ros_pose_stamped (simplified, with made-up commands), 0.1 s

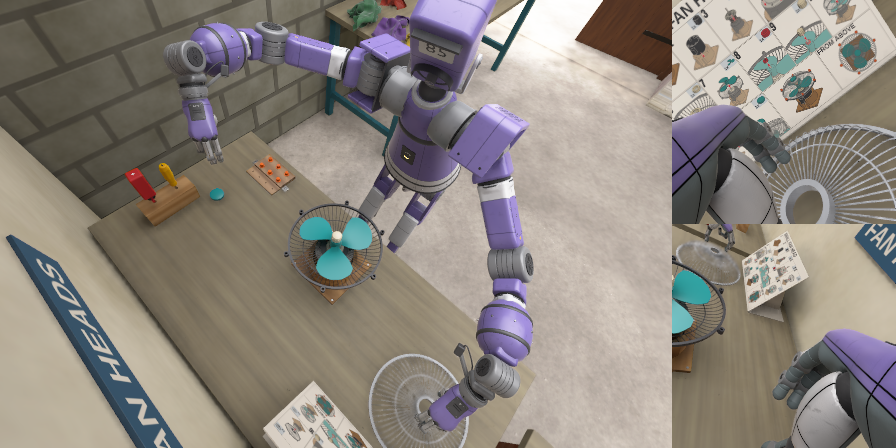R 522 -320 380, 0 0 -100, 52 85 0, 38, tips 15 21 124, 24 74 126, 6 74 125, -10 40 65. L 531 516 109, 0 0 -100, -100 6 0, 70, tips 15 -4 125, 24 -89 125, 6 -89 125, -10 -40 66. Base. Camera 760 291 1040, -41 -30 -86, -70 71 8
right_pose: {position: {x: 0.5221, y: -0.3198, z: 0.3800}, orientation: {x: -0.271, y: -0.963, z: -0.002, w: 0.001}}
right_gripper: {position: 0.0381}
right_thumb: {thumb_x: 0.0147, thumb_y: 0.0205, thumb_z: 0.1243}
right_index: {index_x: 0.0239, index_y: 0.0737, index_z: 0.1256}
right_middle: {middle_x: 0.0063, middle_y: 0.0736, middle_z: 0.1250}
right_ring: {ring_x: -0.0099, ring_y: 0.0399, ring_z: 0.0655}
left_pose: {position: {x: 0.5311, y: 0.5161, z: 0.1089}, orientation: {x: 0.685, y: -0.728, z: 0.000, w: 0.001}}
left_gripper: {position: 0.0703}
left_thumb: {thumb_x: 0.0150, thumb_y: -0.0038, thumb_z: 0.1245}
left_index: {index_x: 0.0239, index_y: -0.0891, index_z: 0.1254}
left_middle: {middle_x: 0.0060, middle_y: -0.0891, middle_z: 0.1252}
left_ring: {ring_x: -0.0100, ring_y: -0.0404, ring_z: 0.0657}
base: {forward: 0.0000, left: 0.0000, turn_left: 0.000}

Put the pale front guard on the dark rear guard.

right_pose: {position: {x: 0.5229, y: -0.3194, z: 0.3802}, orientation: {x: -0.270, y: -0.963, z: 0.000, w: -0.002}}
right_gripper: {position: 0.0385}
right_thumb: {thumb_x: 0.0149, thumb_y: 0.0203, thumb_z: 0.1241}
right_index: {index_x: 0.0243, index_y: 0.0740, index_z: 0.1251}
right_middle: {middle_x: 0.0063, middle_y: 0.0740, middle_z: 0.1252}
right_ring: {ring_x: -0.0099, ring_y: 0.0399, ring_z: 0.0656}
left_pose: {position: {x: 0.5317, y: 0.5151, z: 0.0851}, orientation: {x: 0.685, y: -0.728, z: 0.000, w: 0.002}}
left_gripper: {position: 0.0701}
left_thumb: {thumb_x: 0.0151, thumb_y: -0.0046, thumb_z: 0.1245}
left_index: {index_x: 0.0238, index_y: -0.0886, index_z: 0.1254}
left_middle: {middle_x: 0.0060, middle_y: -0.0888, middle_z: 0.1252}
left_ring: {ring_x: -0.0099, ring_y: -0.0405, ring_z: 0.0654}
base: {forward: 0.0000, left: -0.0001, turn_left: 0.000}
